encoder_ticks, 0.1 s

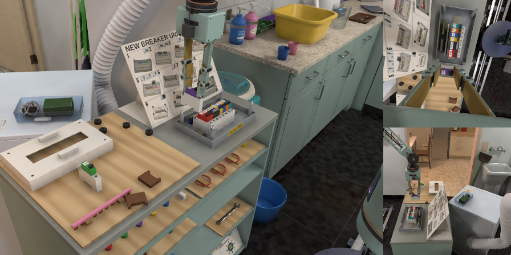R joints -22 31 108 1 41 111, 698 275 1024, 1 2 -100, -100 -1 -1, 43. Torso joints 125. Base. Camera 84 1038 1511, 52 -65 -55, -75 -65 6
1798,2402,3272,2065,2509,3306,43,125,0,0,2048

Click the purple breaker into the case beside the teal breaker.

1841,2387,3304,2049,2502,3276,31,126,0,0,2048
